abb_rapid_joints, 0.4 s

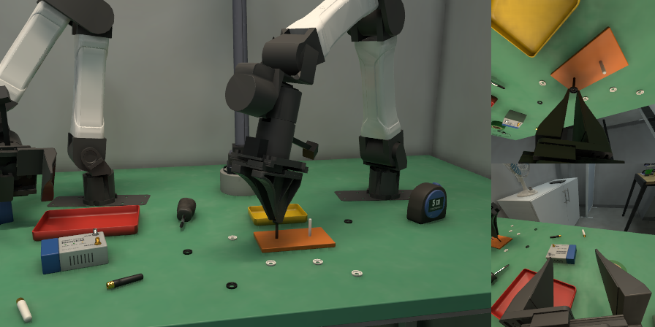R joints -64 -7 152 47 18 72, 281 -355 119, 83 47 -31, 52 -85 9, 75. L joints 47 13 105 45 90 1, 300 41 50, 20 -21 -96, 72 70 0, 14. Camera 1009 -45 310, -97 5 -24, 5 100 0
T_ROB_R: MoveAbsJ [-64.2,-7.1,151.8,47.3,18.3,71.9], vmax, fine, tool0;
T_ROB_R: g_MoveTo 75.0;
T_ROB_L: MoveAbsJ [47.2,13.5,105.2,44.7,90.4,1.4], vmax, fine, tool0;
T_ROB_L: g_MoveTo 13.6;

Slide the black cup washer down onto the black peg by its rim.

T_ROB_L: MoveAbsJ [47.2,14.3,107.7,41.2,90.4,1.4], vmax, fine, tool0;
T_ROB_L: g_MoveTo 3.6;
